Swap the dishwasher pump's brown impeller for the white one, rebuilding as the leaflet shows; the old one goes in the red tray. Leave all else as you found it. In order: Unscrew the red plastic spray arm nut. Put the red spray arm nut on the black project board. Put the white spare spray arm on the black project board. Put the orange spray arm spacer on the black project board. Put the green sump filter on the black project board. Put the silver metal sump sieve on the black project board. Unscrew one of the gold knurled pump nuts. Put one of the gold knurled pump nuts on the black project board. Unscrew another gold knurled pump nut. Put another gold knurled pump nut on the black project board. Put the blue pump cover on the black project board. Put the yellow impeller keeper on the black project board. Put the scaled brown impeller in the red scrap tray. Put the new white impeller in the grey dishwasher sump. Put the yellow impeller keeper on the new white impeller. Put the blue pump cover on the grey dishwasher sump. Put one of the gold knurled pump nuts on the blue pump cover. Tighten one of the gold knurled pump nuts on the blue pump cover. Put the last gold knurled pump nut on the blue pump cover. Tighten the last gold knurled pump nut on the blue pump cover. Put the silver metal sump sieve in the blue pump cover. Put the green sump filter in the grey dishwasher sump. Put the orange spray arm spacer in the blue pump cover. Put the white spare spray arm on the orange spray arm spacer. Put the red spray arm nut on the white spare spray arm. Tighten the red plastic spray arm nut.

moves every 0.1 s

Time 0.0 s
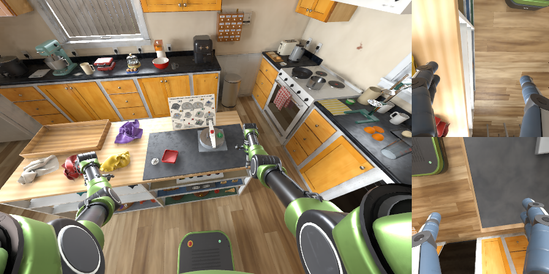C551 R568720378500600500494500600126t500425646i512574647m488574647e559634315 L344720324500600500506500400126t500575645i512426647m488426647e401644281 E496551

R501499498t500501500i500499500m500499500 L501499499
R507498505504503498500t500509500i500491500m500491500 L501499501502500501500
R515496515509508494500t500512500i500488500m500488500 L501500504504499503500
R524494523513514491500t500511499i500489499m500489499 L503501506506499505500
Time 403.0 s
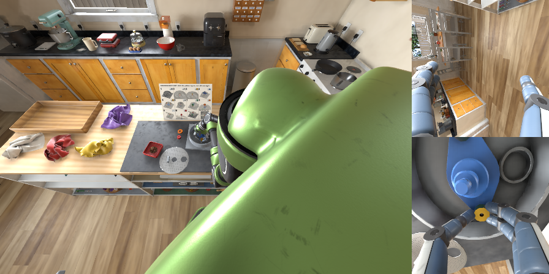C556 R490718391501600499598499481015t500484645i512516646m488516647e518661302 L362669206418557509557582494126t500575645i512426647m488426647e475660193 E446556

R500499501501572501500m500491497
R500499501502569500500t500510496i500494498
R500498501502551501500
hold
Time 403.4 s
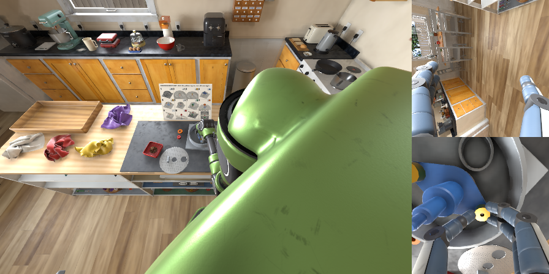C556 R490718391500600499554499416015t500484645i512517646m488516647e519662293 L362669206418557509557582494126t500575645i512426647m488426647e474660193 E446556

hold
R500498500501503500500
hold
hold
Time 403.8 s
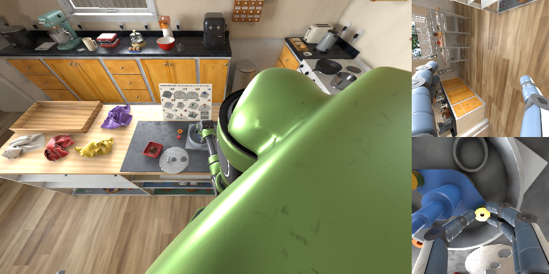C556 R490718391500600500549500413015t500484645i512517646m488516647e519662292 L362669206418557509557582494126t500575645i512426647m488426647e474661193 E446556

hold
R500498500500498500500t500505499i500496499m500495499
R500499500500493500500t500501500i500499500m500499500
R499499499500476500500t500499500i500501500m500501500
R499499498499457499500t500497500i500502500m500502500
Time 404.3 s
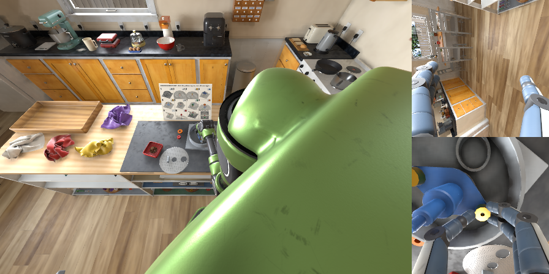C556 R490718392500600500556500417017t500484645i512518647m488518647e519662293 L362669206418557509557582494126t500575645i512426647m488426647e474661193 E446556

R500499498500440499500t500496499i500503499m500504499
R500499498500431500500t500496500i500504500m500504500
R500499499500427501500t500497500i500502500
R500499498499426502500m500502500
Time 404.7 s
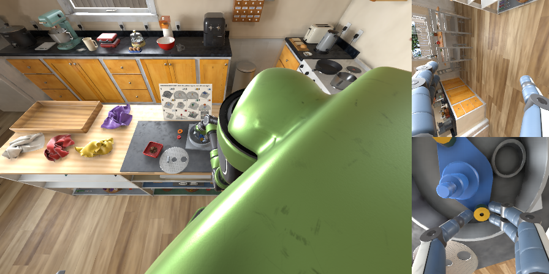C556 R490718391502600500593498464024t500480645i512521647m488521647e518661301 L362669206418557509557582494126t500575645i512426647m488426647e474661193 E446556

R501499498499426501500t500498500
R501498497498430501500
R501498498498449501500
R500498498498471501500
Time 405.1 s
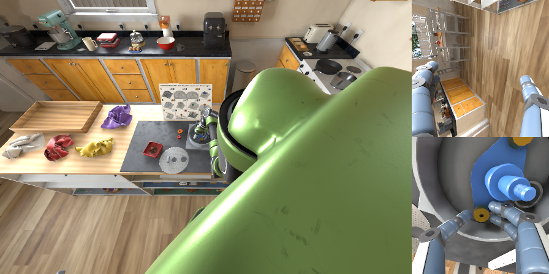C556 R490718390501600501587499549027t500477645i512522647m488522647e517658313 L362669206418557509557582494126t500575645i512426647m488426647e474660193 E446556

hold
hold
hold
hold
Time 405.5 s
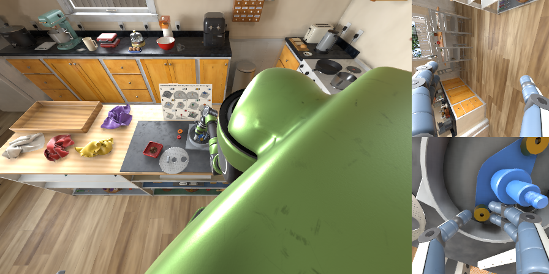C556 R490718390500600500582500557027t500477645i512522647m488522647e516657315 L362669206418557509557582494126t500575645i512426647m488426647e474660193 E446556

R501499499500501500500t500504500i500495500m500494500
R501499499500502500500
R501499499500504500500t500504500i500495500m500494500
R500499499500505500500t500504500i500495500m500495499
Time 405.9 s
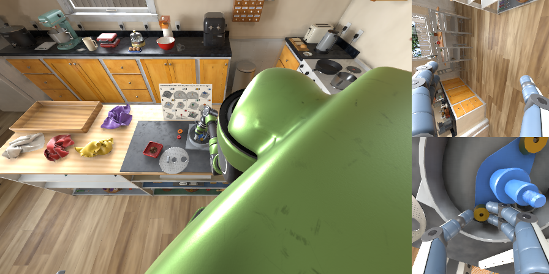C556 R490718390500600500584500555019t500481645i512517647m488517647e517657315 L362669206418557509557582494126t500575645i512426647m488426647e474660193 E446556

R500499499500507500500t500504500m500499499
R500499499501510500500t500501499i500498499m500497499
R500499499501523500500t500504498i500496498m500494498
R500499499501537500500t500508497i500493497m500491497
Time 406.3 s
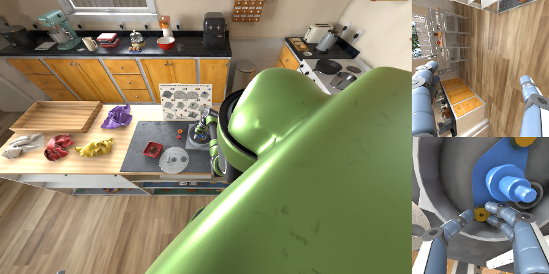C556 R490718390500600500589500545017t500482645i512516647m488517647e517658313 L362669206418557509557582494126t500575645i512426647m488426647e474660193 E446556

R500499500500553500500
R499499500500564500500t500508497
R499499500501570500500t500508497
R499499500501572500500
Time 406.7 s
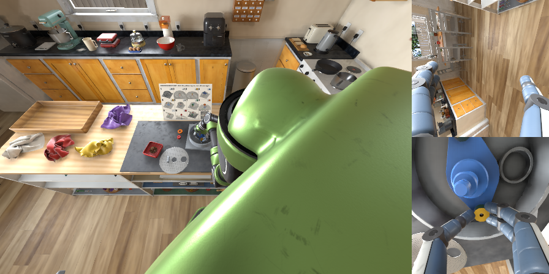C556 R490718391501600499596498471015t500483644i512515646m488516646e518661302 L362669206418557509557582494126t500575645i512426647m488426647e474660193 E446556

R500499500501572501500
R500498501502569501500
R500498501502551501500
R499498501
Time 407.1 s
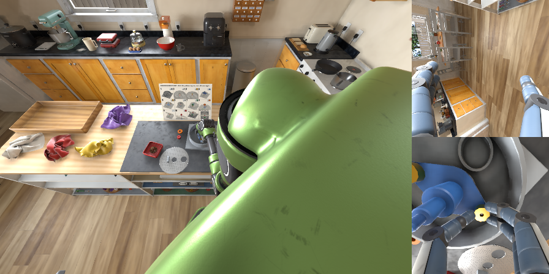C556 R490718391500600499554499416015t500484644i512516646m488516647e519662293 L362669206418557509557582494126t500575645i512426647m488426647e474660193 E446556

R499498500502511500500
hold
hold
hold
R500499499500500500500
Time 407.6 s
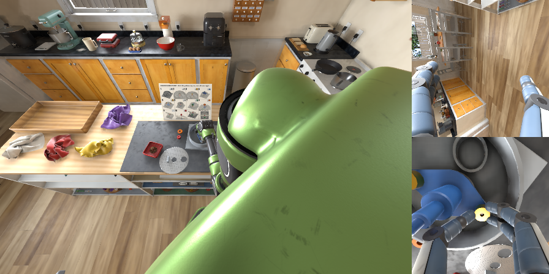C556 R490718391500600500549500413015t500484644i512516646m488516647e519662292 L362669206418557509557582494126t500575645i512426647m488426647e474661193 E446556

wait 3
R499499500500497500500t500504498i500495498m500494498
R499498500500492499500t500501500i500499500m500499500
R499498499500475499500t500499500i500501500m500501500
R499499499500457499500t500497500i500502500m500502500
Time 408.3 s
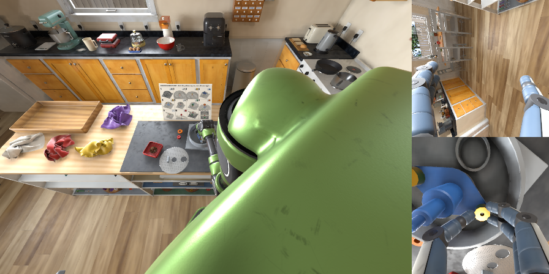C556 R490718391500600500556500417017t500483645i512518647m488517647e519662293 L362669206418557509557582494126t500575645i512426647m488426647e474661193 E446556

R500500498500441500500t500496500i500503500m500503500
R500499498500432501500m500503500
R500499499500427501500m500503500
R501498499499425501500i500502500
